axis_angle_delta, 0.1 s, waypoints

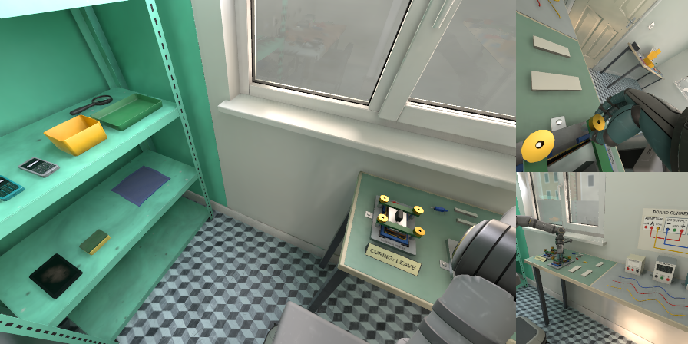R 397 -290 57, 1 0 -100, -82 -58 -1, 22, tips 8 21 104, 19 57 105, 3 56 106. Base. Head 26 45. Camera 13 194 593, 63 31 -71, 44 -90 0

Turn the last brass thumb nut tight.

position: 0.0 0.1 0.0; rotation: -0.01 0.01 1.00 33.9; gripper: 3.2; thumb: 0.2 -0.5 0.0; index: -0.1 0.6 0.0; middle: 0.0 0.6 0.0
base: 0.0 0.0 0.0
head: -0.1 0.0
